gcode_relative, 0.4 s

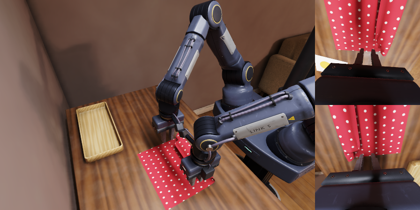R 489 -92 896, 0 0 -100, 100 1 0, 22. L 486 104 895, 0 0 -100, -100 -1 0, 22. Base. Camera 730 330 1463, -33 -70 -63, -90 43 0

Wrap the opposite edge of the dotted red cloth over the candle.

T1 G91 G1 X80.1 Y-0.8 Z-5.2
T2 G91 G1 X80.3 Y-1.0 Z-5.1
